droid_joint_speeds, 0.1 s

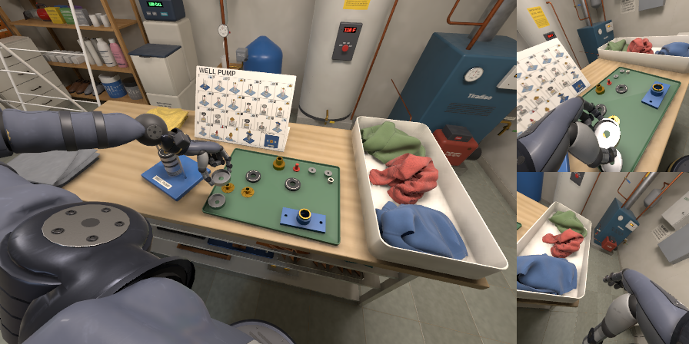R joints -21 123 22 116 89 -46 49, 517 -325 274, 0 0 -100, 100 0 0, 96, tips 15 -12 123, 21 106 124, 4 106 125, -13 107 122, -28 104 102. L joints 56 108 -76 125 108 -29 5, 378 376 137, -4 -37 -93, -99 11 0, 34, tips 15 -12 124, 15 -79 125, 6 -44 64, -10 -41 58, -21 -40 52. Torso joints 716. Base. Head 36 47. Camera 115 47 587, 55 40 -73, 59 -81 0

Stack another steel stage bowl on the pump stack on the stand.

[0.00, 0.01, 0.00, 0.00, 0.00, 0.00, 0.00, 0.00, 0.000, 0.000, 0.000, 0.000, 0.000, 0.000, 0.000, 0.000, 0.000, 0.000, 0.000, 0.000, 0.000, 0.000, 0.000, -0.04, 0.44, 0.26, 0.03, -0.11, 0.01, 0.68, 0.80, 0.000, 0.000, 0.000, 0.000, 0.000, 0.000, 0.000, 0.000, 0.000, 0.000, 0.000, 0.000, 0.000, 0.000, 0.000, 0.000, 0.000, 0.000, 0.00, 0.00, 0.00]
